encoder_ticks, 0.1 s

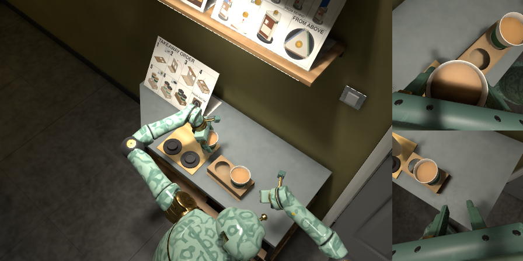R joints 120 9 -75 107 -127 101 14, 489 96 225, 26 37 -89, 82 -58 0, 36. L joints 70 102 -44 106 -90 86 -66, 482 478 154, 28 -31 -91, -73 -69 1, 89. Torso joints 110. Base. Camera -121 -254 1615, 33 46 -82, 81 -59 -1
3419,2148,1197,3270,598,3197,2207,36,2839,3211,1545,3257,1025,3031,1294,89,110,0,0,2048

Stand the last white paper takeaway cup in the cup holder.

3419,2148,1197,3271,598,3197,2208,36,2840,3212,1547,3263,1024,3031,1301,84,110,0,0,2048
